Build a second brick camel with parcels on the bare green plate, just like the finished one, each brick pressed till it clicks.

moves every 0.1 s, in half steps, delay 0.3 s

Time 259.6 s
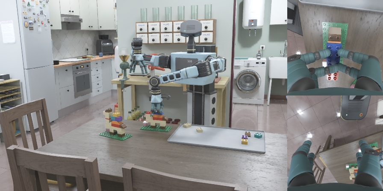C512 R488570798500600500574500433112t519434631i519566631m481566631r481434631e485551865 L520629701505600499471501404013t519512609i519483607m481501603r481511606e590555688

hold
hold
Lt500490491i500518487m500507494r500487489
Lt500497497i500507496m500502498r500495497
Lt500501500i500499500m500499500r500501500
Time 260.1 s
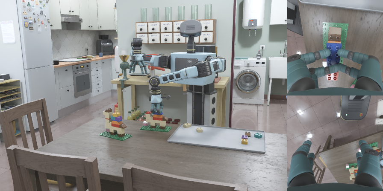C512 R488570797500600500574500433112t519434631i519566631m481566631r481434631e485551865 L520629701506600500471501404013t519512609i519483608m481501603r481511606e590555688

Lt500504500i500496500m500497500r500503500
Lt500504500i500495500m500497500r500503500
Li500497500m500491502r500502500
Li500501500m500487504r500502501
Li500504501m500487505r500502502
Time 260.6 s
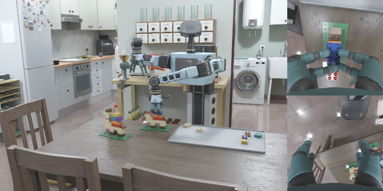C512 R488570797500600500574500433112t519434631i519566631m481566631r481434631e485551865 L520629701506600500471501404018t519515608i519481608m481499603r481513607e590555688

Lt500501501m500490505r500502502
Lm500492504
Lm500493504
Lm500492505r500501500
Li500503499m500492505
